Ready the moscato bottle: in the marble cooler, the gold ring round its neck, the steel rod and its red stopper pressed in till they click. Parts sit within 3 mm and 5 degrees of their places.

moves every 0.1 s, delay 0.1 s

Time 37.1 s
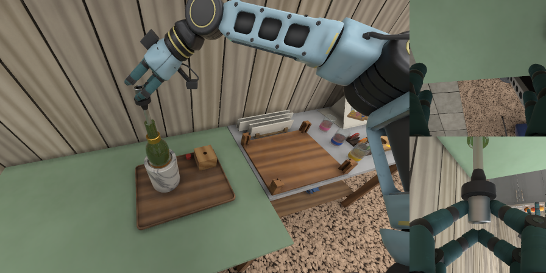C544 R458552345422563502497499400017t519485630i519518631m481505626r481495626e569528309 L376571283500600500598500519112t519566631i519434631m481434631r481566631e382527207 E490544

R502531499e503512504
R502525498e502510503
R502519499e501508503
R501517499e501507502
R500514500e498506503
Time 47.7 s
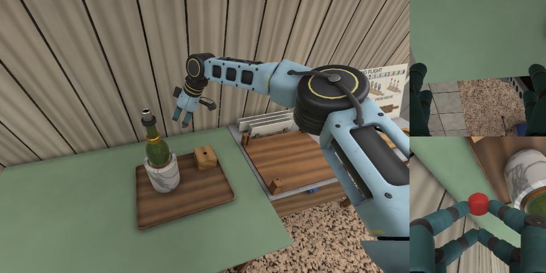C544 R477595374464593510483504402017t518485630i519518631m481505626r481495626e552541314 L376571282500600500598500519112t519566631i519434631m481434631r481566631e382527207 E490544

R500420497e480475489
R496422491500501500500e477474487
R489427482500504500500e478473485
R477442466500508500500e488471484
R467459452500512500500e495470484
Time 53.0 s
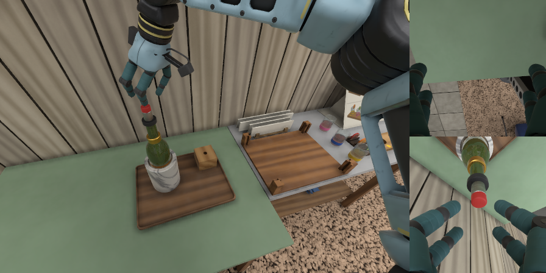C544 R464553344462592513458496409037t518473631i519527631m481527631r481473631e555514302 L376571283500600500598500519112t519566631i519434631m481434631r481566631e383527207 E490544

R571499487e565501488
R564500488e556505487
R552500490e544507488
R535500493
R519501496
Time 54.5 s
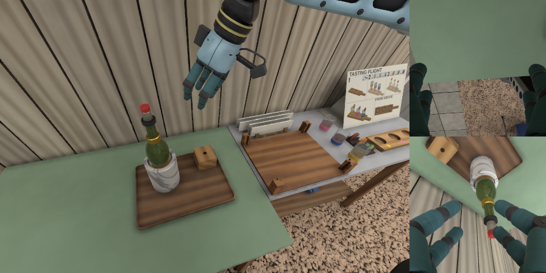C544 R497551338463592513458496409037t518473631i519527631m481527631r481473631e584515296 L376571283500600500598500519112t519566631i519434631m481434631r481566631e382527207 E490544

hold
hold
hold
hold
hold
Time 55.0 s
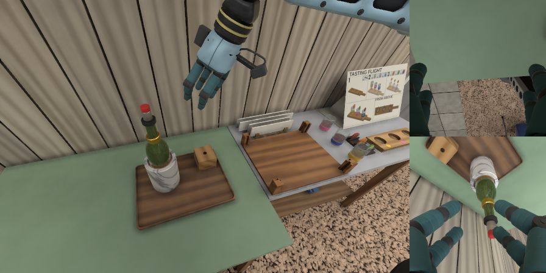C544 R497551338463592513458496409037t518473631i519527631m481527631r481473631e584515296 L376571283500600500598500519112t519566631i519434631m481434631r481566631e382527207 E490544

done
